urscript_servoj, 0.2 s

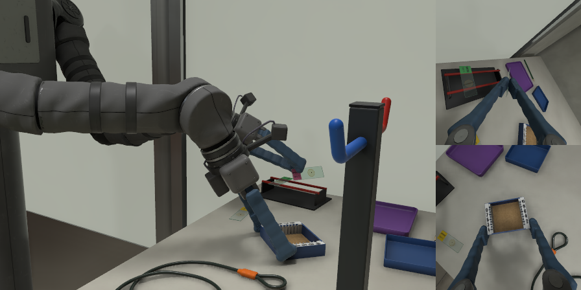R joints 63 18 -63 55 79 -69 15, 765 -106 22, 41 28 -87, 56 -83 0, 97. L joints 33 -13 -17 73 -21 -75 102, 764 112 91, 81 32 -49, 57 -66 50, 0. Camera 917 -757 317, -35 91 -21, 93 36 1
servoj([1.0945, 0.3060, -1.1052, 0.9517, 1.3872, -1.1977, 0.2655]) # right
rq_move(55) # right
servoj([0.5830, -0.2242, -0.3052, 1.2812, -0.3677, -1.3129, 1.7833]) # left
rq_move(255) # left

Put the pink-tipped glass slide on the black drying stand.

servoj([1.0943, 0.3061, -1.1053, 0.9521, 1.3865, -1.1969, 0.2652]) # right
rq_move(66) # right
servoj([0.6389, -0.2592, -0.3060, 1.1298, -0.5194, -1.4355, 2.1764]) # left
